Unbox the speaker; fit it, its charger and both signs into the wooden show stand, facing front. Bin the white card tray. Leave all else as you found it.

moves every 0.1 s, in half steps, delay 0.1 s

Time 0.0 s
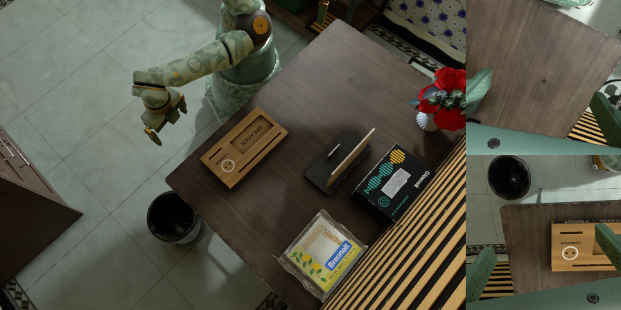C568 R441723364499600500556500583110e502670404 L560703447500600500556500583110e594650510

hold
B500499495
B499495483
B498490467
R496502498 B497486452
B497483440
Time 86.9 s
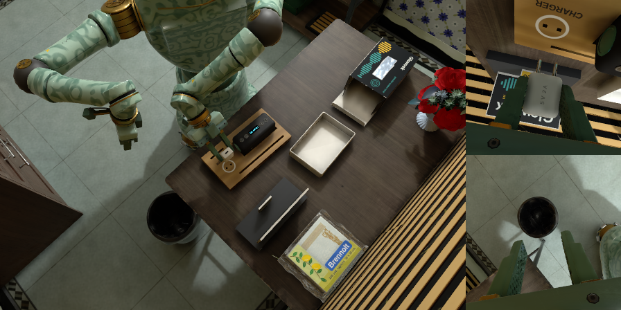C568 R406730357470595490466500594040e356687388 L480755351549567445574501567035e510686408

L498520501e501526495
hold
hold
L505510497
L509518495502500499500e511524496
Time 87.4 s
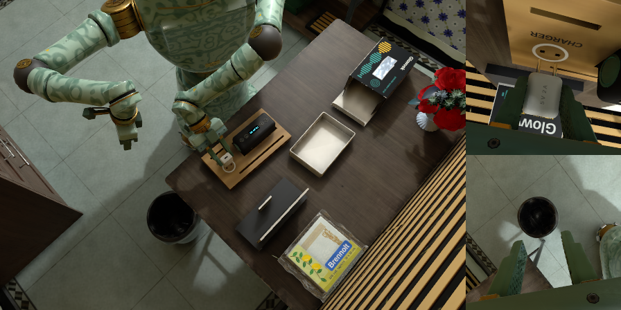C568 R406730357470595490466500594040e355687388 L480760351549566443575500566035e511689407

L508516498e513528495
L503508501e512522497
L498502504e509514499
L498502504e506514499
L498502504e506514499
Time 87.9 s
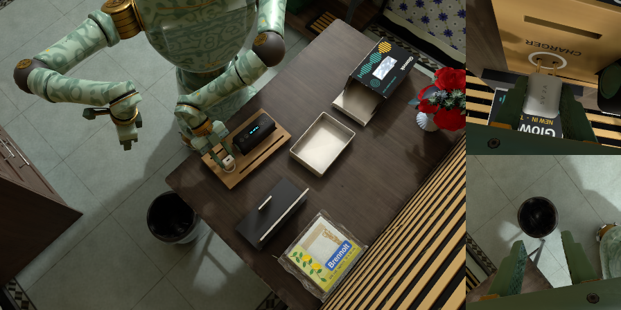C568 R406730357470595490466500594040e355687388 L481764351550566444575499566035e513695406

L498502504e506514499
L496500505
L496500505
L496502505501500502500
L498504504
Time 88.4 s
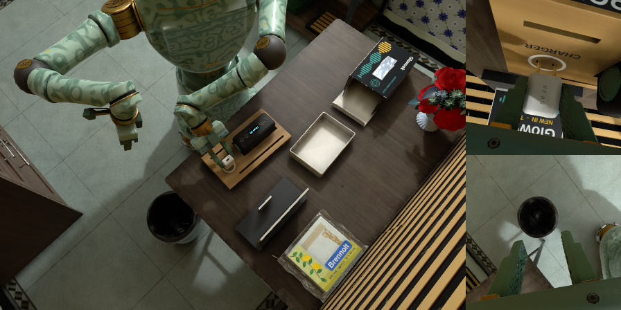C568 R406730357470595490466499594040e356687388 L480764351550566444575499566035e514697406

hold
hold
hold
L499506503
L501514502
L501516502
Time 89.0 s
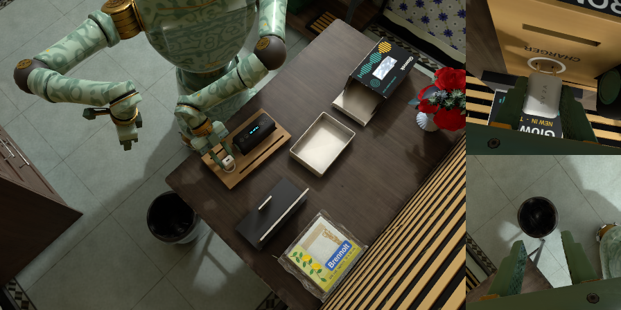C568 R406730357470595490466500594040e355687388 L481766351549566444575500566035e514699406

L501512502e504522500
L501508502e507524500
L501506502e507520500
hold
hold
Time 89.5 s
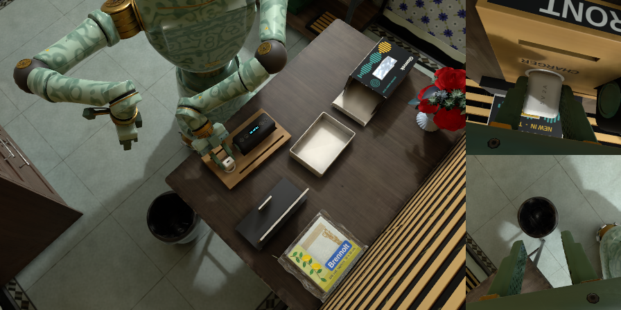C568 R406730357470595490466500594040e355687388 L481768351550566443575499566035e515703406

L501504502501500502521
L499498503
L488480514
L475460529
L470444536504500502500
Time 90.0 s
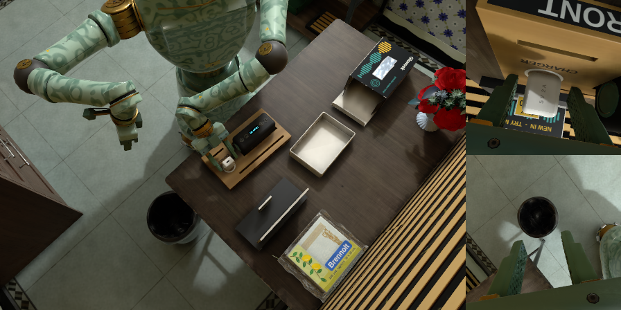C568 R406730357470595490466499594040e356687388 L479766353549566444575500566056e514700406

L476434533508500505500
L493422532511498510500
L515420533514498512500
L548440541517498513500
L575468551518500515500
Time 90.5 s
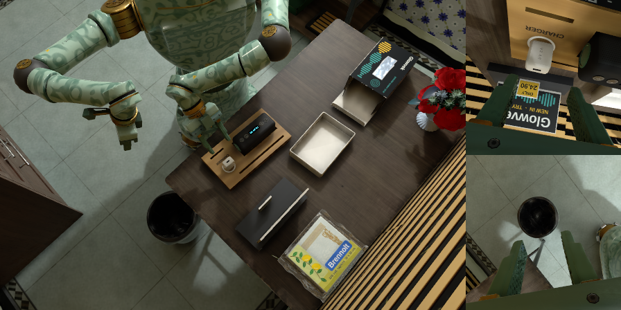C568 R406730357470595490466500594040e356687388 L477747362544575450575500566056e523685408

L588486554515498514500e617486521
L591494555514498512500
L593498554516498511500
L593498554517498513500
L592498557515498514500
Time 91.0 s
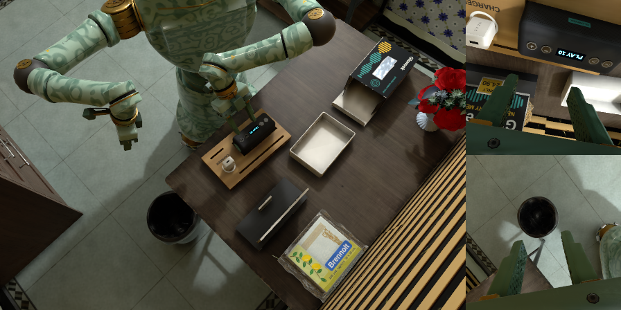C568 R406730357470595490466500594040e355687388 L500744376534586461575500566056e553682417

L592498557514498512500e606514565
L591496558516498511500e599522571
L592498559516498511464e593522582
L590498560514498512500
L588498561514500512500
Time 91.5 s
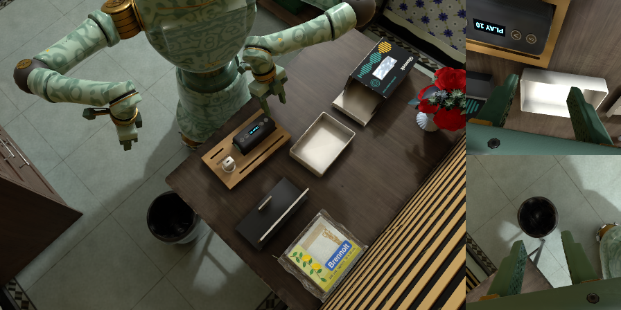C568 R406730357470595490466500594040e355687388 L525744391523594473574501567035e580687438

L586498565517500513500
L587500567517498513500
L584498566516498511500
L583498569516498511500
L582498570514498512500
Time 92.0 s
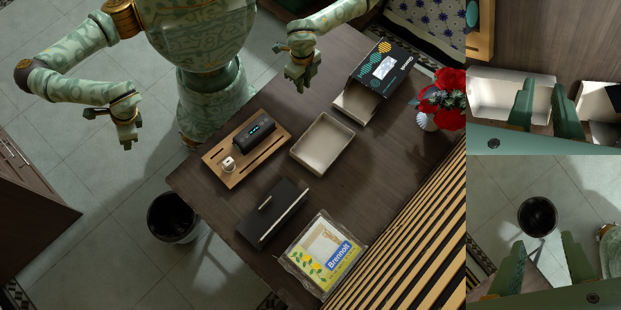C568 R406730357470595490466499594040e355687388 L547743408512598487574500567020e595693467

L583498572514500512500
L583498572516500511500
L577498566514498512500
L548498541510498508500
L519500516
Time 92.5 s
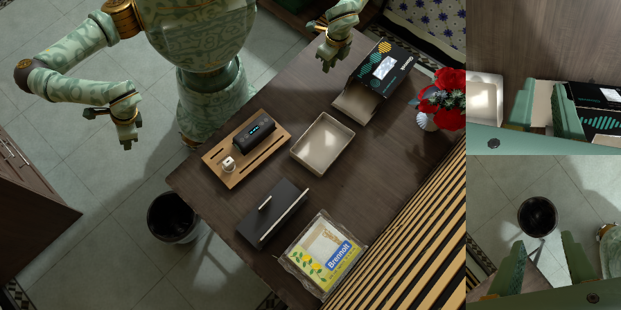C568 R406730357470595490466500594040e355687388 L567743426500600499573501568020e597698492

hold
hold
hold
B502497505
B506492513
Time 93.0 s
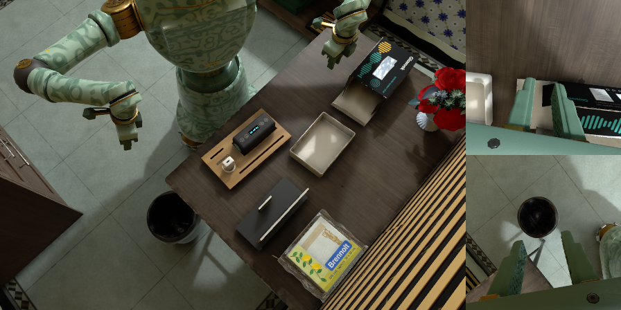C568 R406730357470595490466500594040e356687387 L568743427500600500573500568020e596698493

B511486522
B515480531
B518476538
B521473544
B523470549
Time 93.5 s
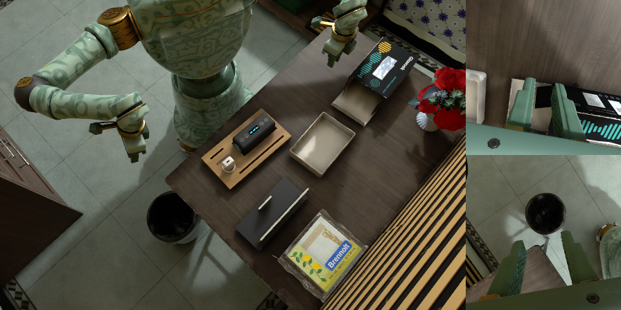C568 R414730343472595487456500590040e362687365 L568743430500600500566500576020e588698499

B525468552
B525468552
B525469552
B523470549
B521473545
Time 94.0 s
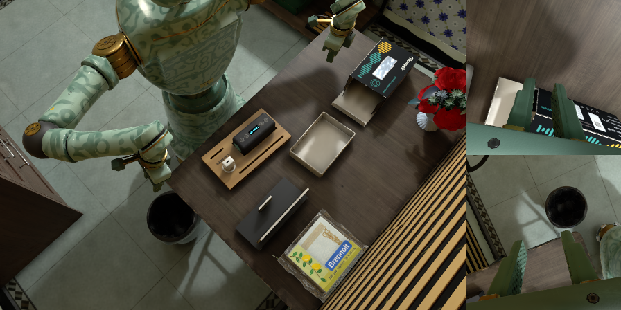C568 R433730321475595482440499580040e377687332 L567743435500600500550500587020e574698507

B518476539
B515481531
B511486523
B506492513
hold
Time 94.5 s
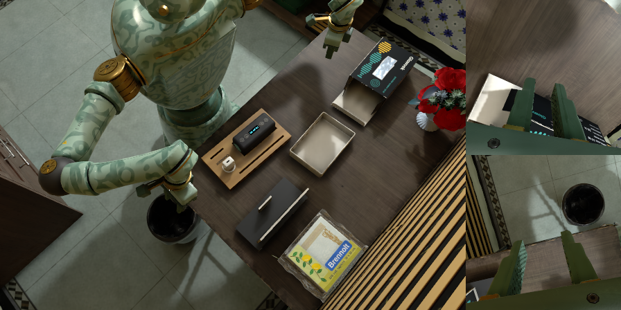C568 R447730308477595479431499572040e389687315 L567743438500600500539500592020e565698510

hold
hold
hold
R541500499504500495500e535486496
R583498499508500493500e569476491
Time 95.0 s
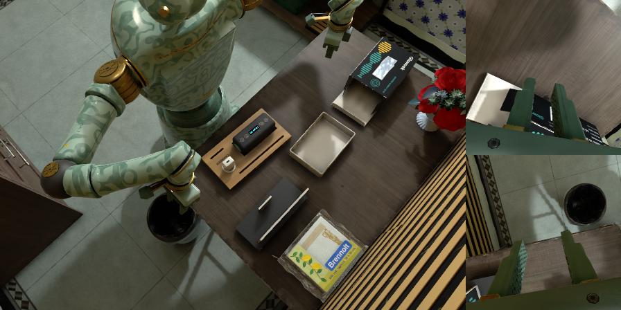C568 R448730308478595479431499572040e391686315 L566743438500600500539500592020e565698510

R602496499507498491500e584480492
R601498498508498490500
R599498499508498490500
R599498499507498489500
R602498499507498489500
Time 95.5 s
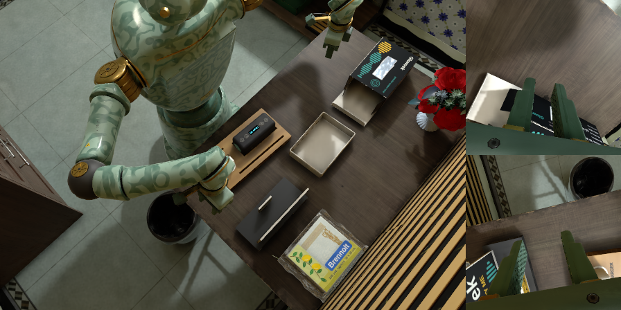C568 R475730307484598486430499571040e414684314 L566743438500600500539500592020e565698510

R601498498508500490500
R601498498508500490500
R600498500507498489500
R600498500507498489500
R602496499507500489500e593520538
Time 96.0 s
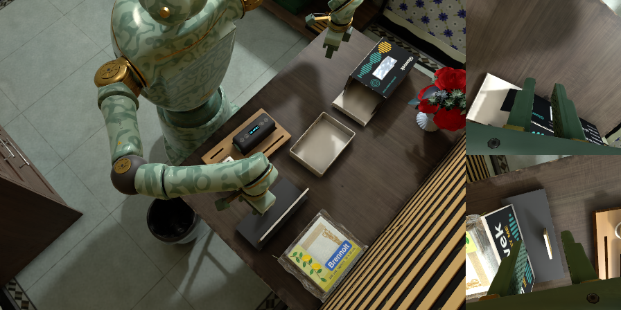C568 R502729307493600494429499570040e437687319 L566743438500600500539500592020e565698510

R603496497507500489500e600522550
R595498499507498489500
R558502500
hold
R500498500
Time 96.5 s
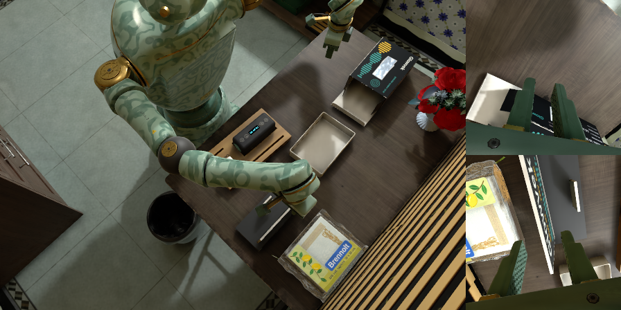C568 R523729306500600500428500570040e456690330 L567743438500600500539500592020e565698510

hold
hold
hold
R489534497
R481566492
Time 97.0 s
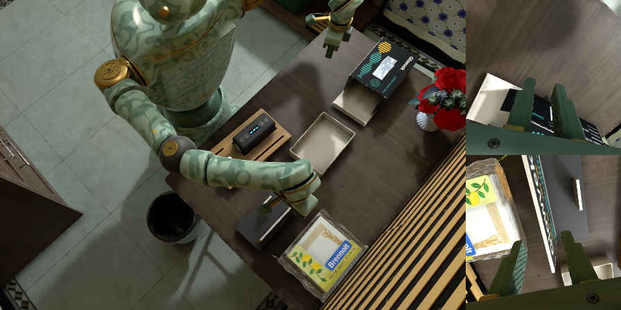C568 R523729306500600500429500570040e456690329 L567743438500600500539500592020e565698510

R483572491
R492556498
R497546502500498500500
R498540501
R497524499
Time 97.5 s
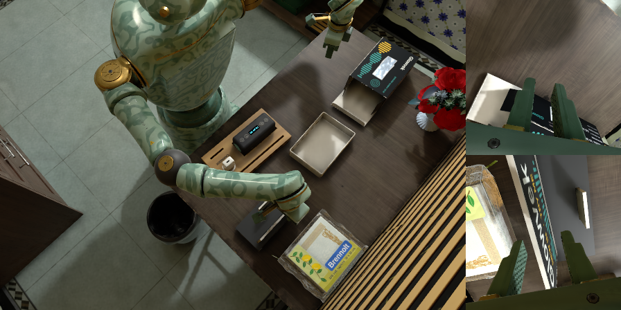C568 R520746305500600500428500569040e451701324 L566743438500600500539500592020e565698510

R498508501
hold
R498498501500500500460
hold
R500498500
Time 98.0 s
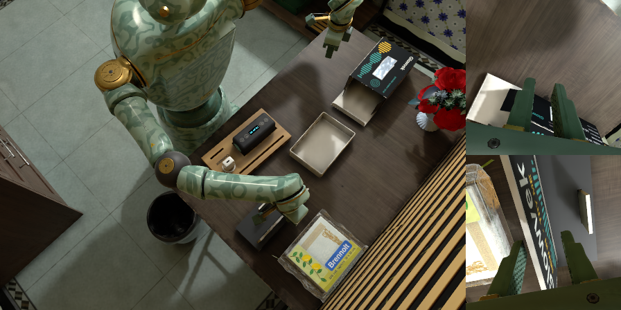C568 R520748305500600500428500569022e450702324 L567743438500600500539500592020e565698510

hold
hold
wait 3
R498498501500500500500
R500496500
hold
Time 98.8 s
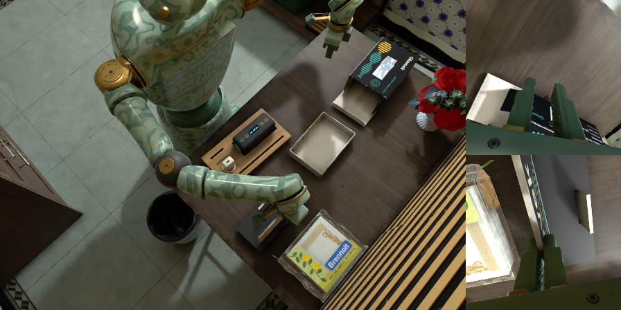C568 R520748305500600500428500570004e451702324 L566743438500600500539500592020e565698510

hold
R498498501
hold
R498486501
R498468501
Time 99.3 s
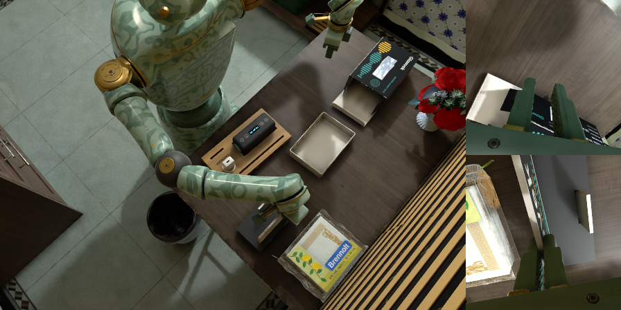C568 R520747305500600500428500569004e451701324 L566743438500600500539500592020e565698510

R498438501
R499410503
R495410526501502502500
R486438567503502505500
R480470596504504507500
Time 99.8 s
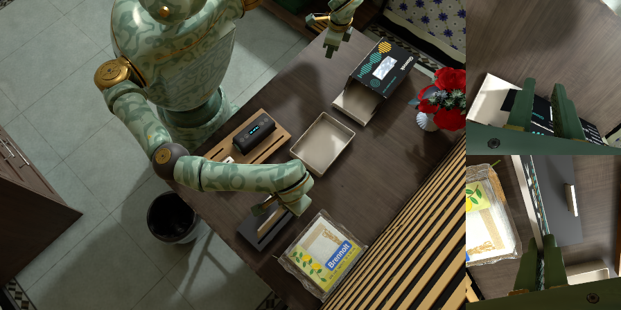C568 R519729312499600501429499570004e450690325 L567743438500600500539500592020e565698510

R479490608505504509500
R477498614506504510500
R475500613506504510500
R476500615508506509500
R477502614508506509500
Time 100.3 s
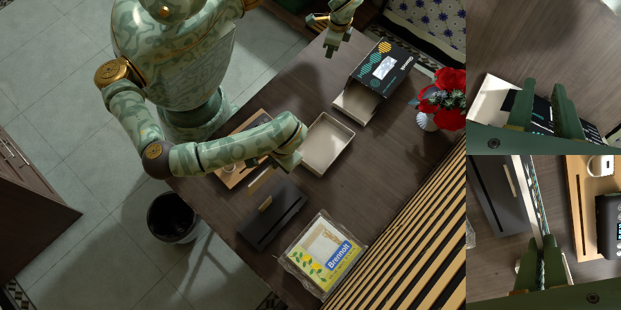C568 R513727341491600505432491573004e448684325 L566743438500600500539500592020e565698510

R480524598506504510500
R483556573506504510500
R489562544507504508500
R494534517
hold
